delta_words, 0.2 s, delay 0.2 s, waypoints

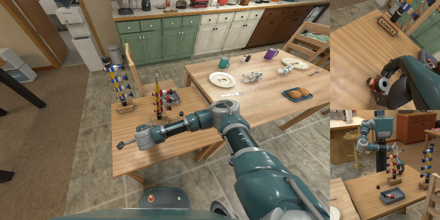R -129 609 274, 1 100 -1, -35 1 94, 44, tips 15 18 124, 24 76 125, 6 76 125, -10 40 66, -21 39 60. Base. Head 0 51. Camera 654, 0 78 62, 100 0 0

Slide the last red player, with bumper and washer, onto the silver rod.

R up 1 tipaway 0 close 11t500504500i500493500m500493500r500500500l500500500 B500500500 E497499
